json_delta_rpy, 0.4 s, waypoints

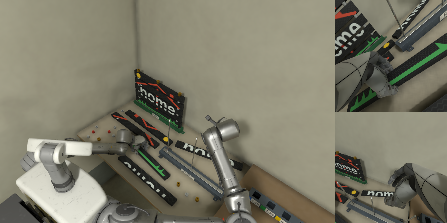R 661 -288 424, 6 44 -90, 99 -10 1, 39, tips 14 23 134, 25 78 135, 7 78 135, -11 43 71. L 607 124 18, 0 0 -100, -97 24 0, 40, tips 14 -22 134, 25 -78 135, 6 -78 135, -11 -78 132. Base. Camera -131 -519 1270, 62 39 -68, 56 -83 4

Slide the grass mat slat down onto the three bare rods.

{"right": {"position": {"x": -3.0, "y": 10.3, "z": 3.9}, "rotation": {"roll": 0.7, "pitch": 0.7, "yaw": -1.9}, "thumb": {"thumb_x": -0.2, "thumb_y": -0.1, "thumb_z": 0.0}, "index": {"index_x": 0.2, "index_y": -0.1, "index_z": 0.2}, "middle": {"middle_x": 0.0, "middle_y": 0.2, "middle_z": 0.1}, "ring": {"ring_x": 0.0, "ring_y": 0.0, "ring_z": 0.7}}, "left": {"position": {"x": 0.4, "y": -0.7, "z": 0.2}, "rotation": {"roll": -0.1, "pitch": 0.1, "yaw": -0.4}, "grip": 0.25, "thumb": {"thumb_x": 3.7, "thumb_y": -36.2, "thumb_z": -11.0}, "index": {"index_x": -2.0, "index_y": 20.9, "index_z": -5.9}, "middle": {"middle_x": -0.1, "middle_y": 10.8, "middle_z": -2.9}, "ring": {"ring_x": 0.0, "ring_y": 6.0, "ring_z": -2.1}}, "base": {"forward": -0.1, "left": 0.3, "turn_left": 0.0}}
